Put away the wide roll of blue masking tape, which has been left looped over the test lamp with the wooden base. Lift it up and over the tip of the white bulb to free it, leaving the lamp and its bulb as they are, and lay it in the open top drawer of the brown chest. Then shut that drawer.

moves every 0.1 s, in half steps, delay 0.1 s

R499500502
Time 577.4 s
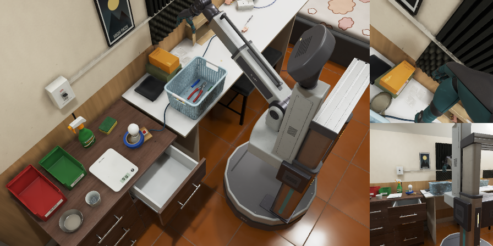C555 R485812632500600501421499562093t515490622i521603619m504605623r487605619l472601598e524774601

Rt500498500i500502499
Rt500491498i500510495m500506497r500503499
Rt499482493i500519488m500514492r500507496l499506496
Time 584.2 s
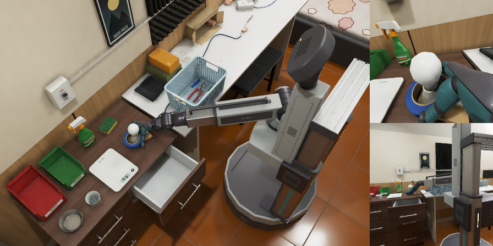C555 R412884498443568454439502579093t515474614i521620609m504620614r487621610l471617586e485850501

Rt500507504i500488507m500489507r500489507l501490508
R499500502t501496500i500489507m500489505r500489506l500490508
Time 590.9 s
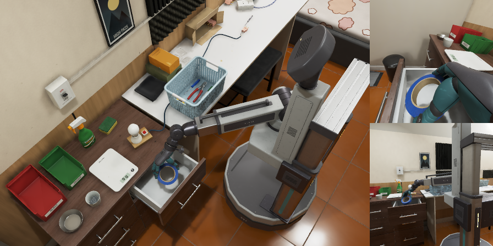C555 R455897447516591462407500462093t516484620i521604619m504603623r488599619l472596601e496852485

R499572504
R498566503
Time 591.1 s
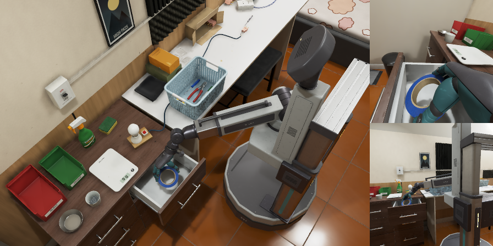C555 R455903447516591462407500462093t516484620i521604619m504603623r488599619l472596601e496855485

R498562503
R499558502
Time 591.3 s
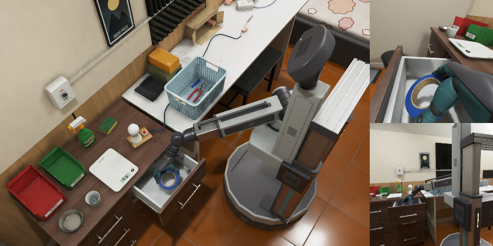C555 R455912447516591462407500462093t515483620i521602619m504602623r488598619l472596601e496864485

R496552502
R496550502
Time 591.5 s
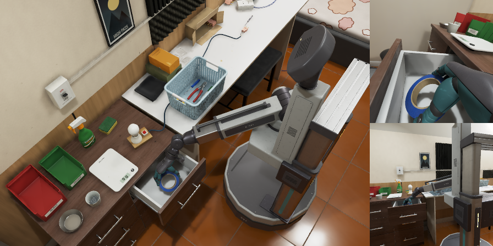C555 R455919447516591462407500462093t515483620i521602619m504602623r488598619l472596601e495869484

R496548502
R499542502
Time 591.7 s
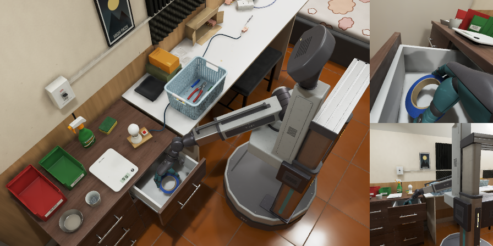C555 R454924447516591462407500462093t515483620i521602619m504602623r488598619l472596601e494874484

R499534502
R501528503i499487503
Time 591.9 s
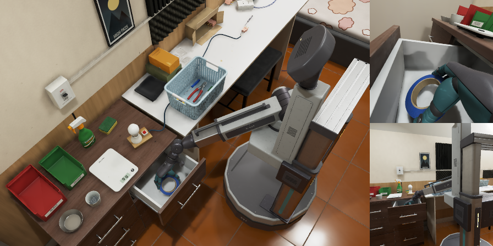C555 R454929447516591462407500462093t515483620i521602619m504602623r488598619l472596601e494877484

R502526501
R502526501
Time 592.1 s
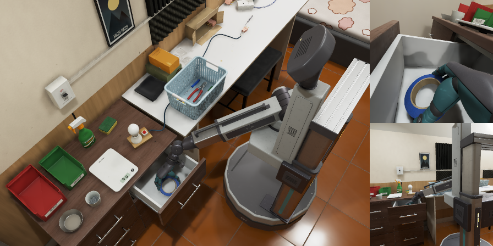C555 R454932447516591462407500462093t515483620i521603619m505601623r488598619l472596601e494880484

R502522501
R502518501i500484504r500497501
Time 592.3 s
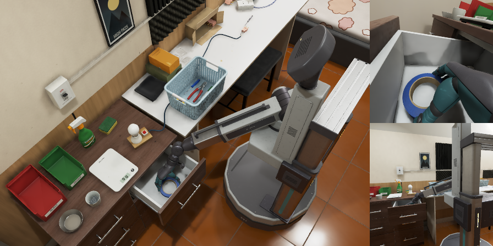C555 R454935447516591462407500462093t515485620i521604619m505601623r488597620l472596601e494882484

R502514501
R501510503t498513501m500489501r499500500
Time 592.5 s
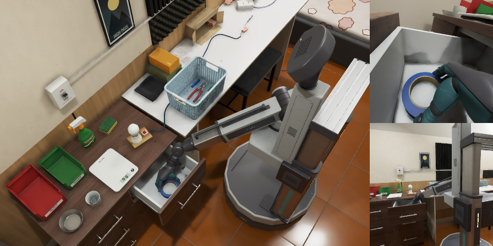C555 R455937447516591462407500462093t515485620i521604619m505601623r488595620l472596601e494883484

Rt497507501i500492503m500495501r500501500
Rt499500500i499500500m500501500
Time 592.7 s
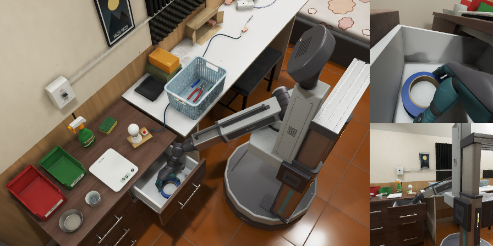C555 R455937447516591462407500462093t516485620i521604619m505601623r488595620l472596601e494884484

Rt499499500l500501500
R500504500i500501500m500501500r500501500l500501499
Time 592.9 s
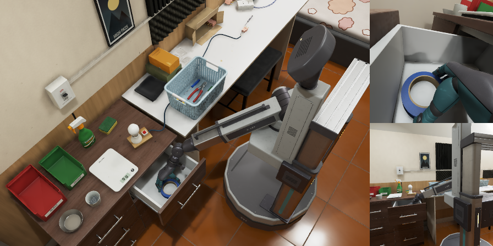C555 R455937447516591462407500462093t516485620i521605619m505602623r489596620l472596601e494884484

Rt499499499i500501499m500501500r499502500l500502499
Rt500499499i500501499m500502500r499503500l500502499
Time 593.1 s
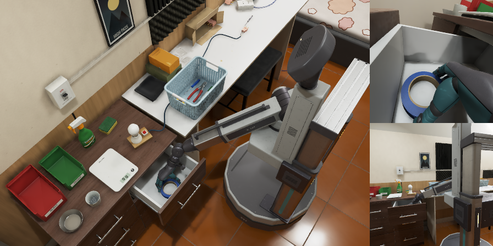C555 R455937447515591462407500462093t515483620i521606618m505603623r489596620l472597601e495884484

Rt500495496i500508495m500505498r499507500l500504498
Rt504493496i500510494m500512494r498517495l501508495
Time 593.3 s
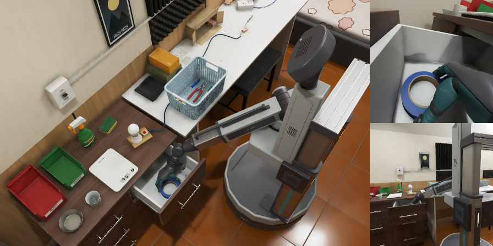C555 R455937447515591462407499462093t515483619i521607618m505604623r489596621l472598600e495884484

Rt501492496i500509494m499511494r498521491l500512492
Rt499493497i500506495m499511493r498523486l499513490
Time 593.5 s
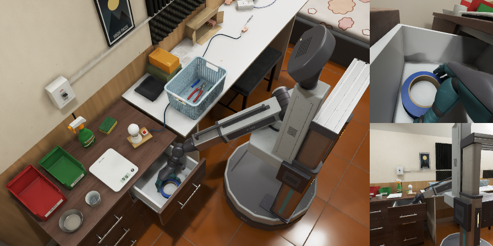C555 R455938447515591462407500462093t517478616i521614613m505611620r488607618l472603597e495884484

Rt497497499m499507495r499512492
Rt498500500r500504497
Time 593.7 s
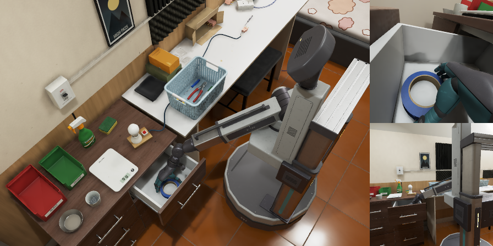C555 R455938447515591462407500462093t516473615i521617611m504617616r487621610l471612591e494884484

Rr501498501l500502498
Rt500501500
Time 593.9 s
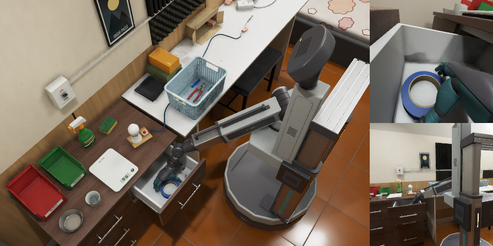C555 R455938447516591462407500462093t515474615i521618610m504620613r487622609l471614588e494884484

hold
hold
R499498502
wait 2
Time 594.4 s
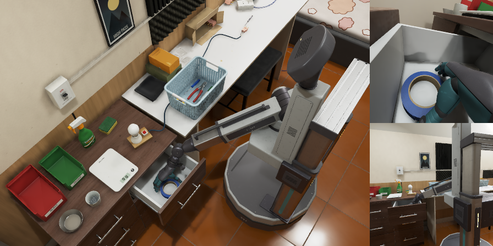C555 R455937447516591462407500462093t515474615i521618610m504620613r488621609l471615588e494884484

hold
R501494503
R501486503
R499472502
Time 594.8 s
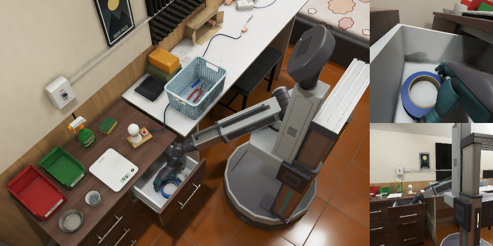C555 R455937447516591462407500462093t515474615i521618610m504620613r488621609l471615588e494883484

R500458500
R502442501
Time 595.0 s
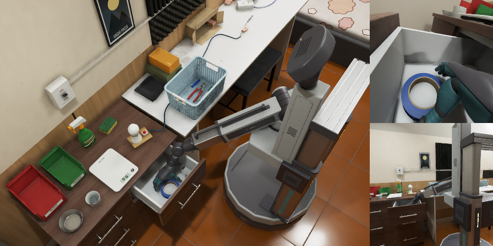C555 R454933447515591462407500462093t515474615i521618610m504620613r488621609l471615588e495879484

R502428501
R503416502
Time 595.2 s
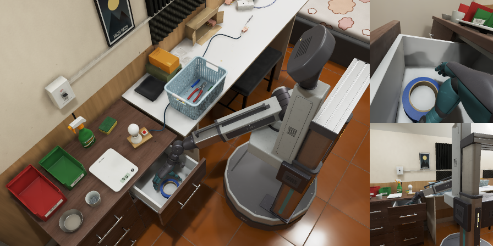C555 R455928447515591462407500462093t515474615i521618610m504620613r488621609l471615588e495876484

R502406501
R501402503500500500500
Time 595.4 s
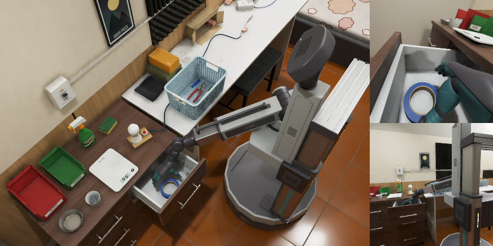C555 R455917447515591462407500462093t515474615i521618610m504620613r488621609l471615588e496864484

R502404501
R511414490501504498500
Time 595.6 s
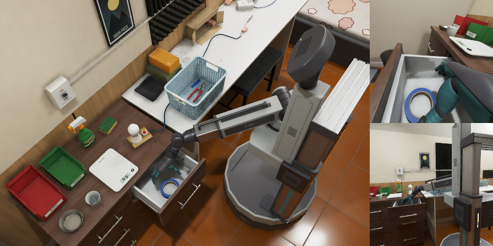C555 R455906447515591462407500462093t515474615i521618610m504620613r488621609l471615588e497855484

R523428479504510501500
R540450464507516500500
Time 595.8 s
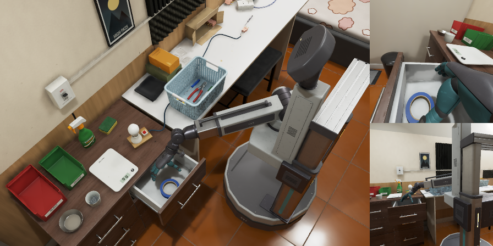C555 R457897445515592463406501465093t515474615i521618610m504620613r488621609l471615588e500848481

R554470450510522499500
R566488438513528499500
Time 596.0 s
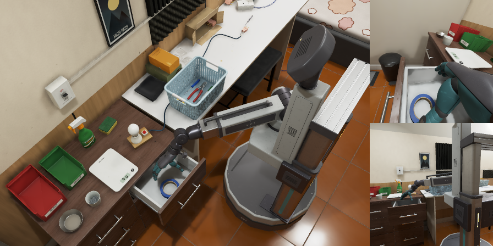C555 R462892441512593465404502471093t515474615i521618610m504620613r488621609l471615588e508844475

R574498431516530498500
R575502429516532498500
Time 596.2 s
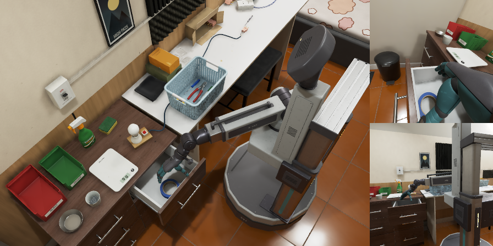C555 R469892434509595469402503482093t515474615i521618610m504620613r488621609l471615588e517843465

R574506431517532499500
R570516433517534499500
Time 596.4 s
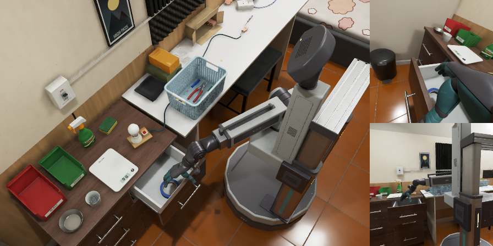C555 R477892426506596474400504495093t515474615i521618610m504620613r488621609l471615588e526842454

R565526437518536498500
R558538444520538499500
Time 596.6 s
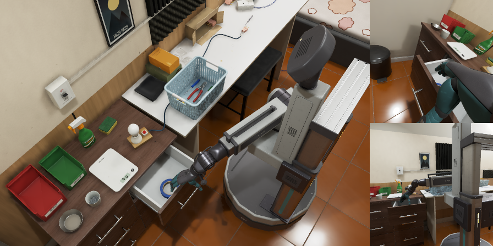C555 R485894418503598480400504508093t515474615i521618610m504620613r488621609l471615588e533844443

R549546453520538499500
R535556468517534499500
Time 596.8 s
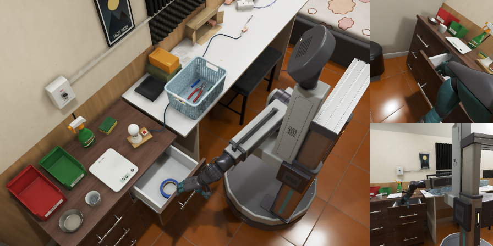C555 R491899413500599488403503523093t515474615i521618610m504620613r488621609l471615588e537847432

R519560481514530497500
R503558495511524498500
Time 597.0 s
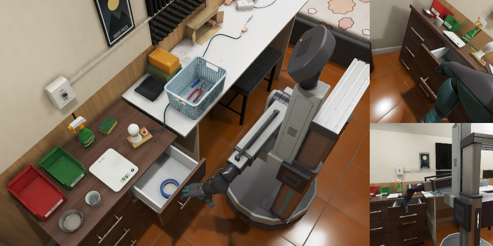C555 R494904410499600492405502532093t515474615i521618610m504620613r488621609l471615588e538850428

R492552505508518498500
R490538508506510499500
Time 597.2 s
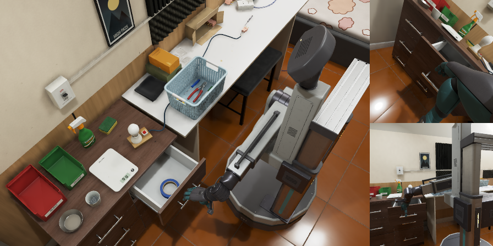C555 R494912409500600497410501543093t515474615i521618610m504620613r488621609l471615588e537858421

R493524507503506499500
R497510505
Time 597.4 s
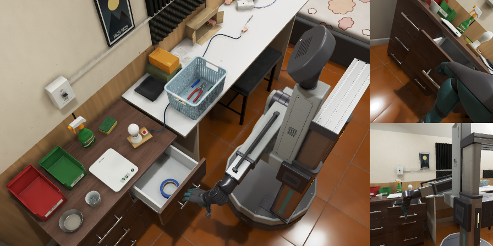C555 R493916410500600499411500546093t515474615i521618610m504620613r488621609l471615588e536861420

hold
R499498502501500498500
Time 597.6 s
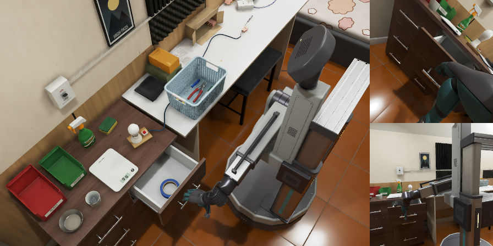C555 R493917410500600499412500547093t515474615i521618610m504620613r488621609l471615588e536861420

hold
R499498502500500500500
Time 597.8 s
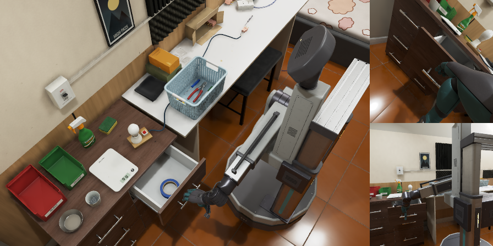C555 R493916410500600500412500547093t515474615i521618610m504620613r488621609l471615588e535861420

hold
R497500505
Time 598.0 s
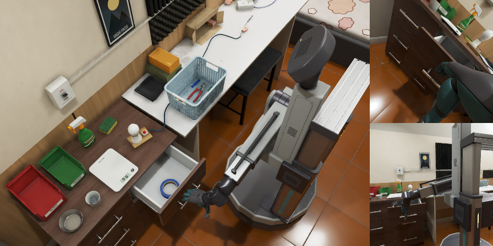C555 R493916410500600500412500547093t515474615i521618610m504620613r488621609l471615588e535861420

R491500511
R482500517
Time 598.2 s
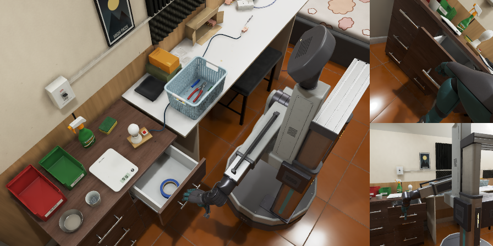C555 R492917411500600500412500547093t515474615i521618610m504620613r488621609l471615588e535861420

R471500522501500503500
R460502531505500508500
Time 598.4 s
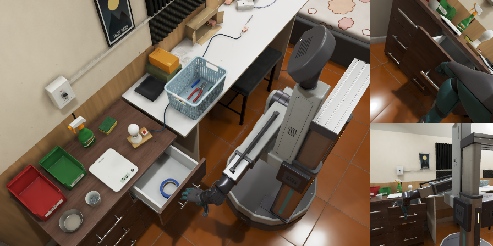C555 R489917413500600500412500547093t515474615i521618610m504620613r488619611l471615588e532861422

R453506539510500511500
R443512547512500515500m500502499r499505497l500502498
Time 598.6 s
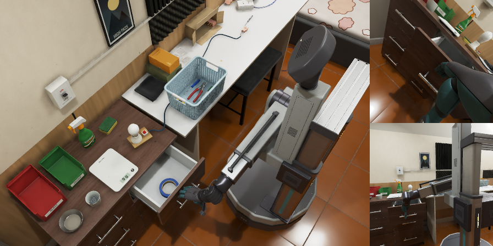C555 R485917417496600504412494547093t515474615i521618610m504618614r489615612l471613589e530863423

R438514551512500518500m500503499r498507497
R437516552514500519500m500504499r498508496l500502498
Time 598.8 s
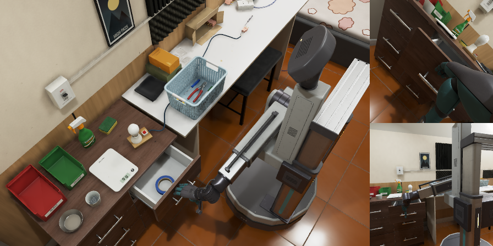C555 R478919422489599508412486546093t515475615i521618610m504617614r489615612l471615588e527867426

R437518552516500520500r498510495l500501499
R438518551516500523500m500504498r497510494
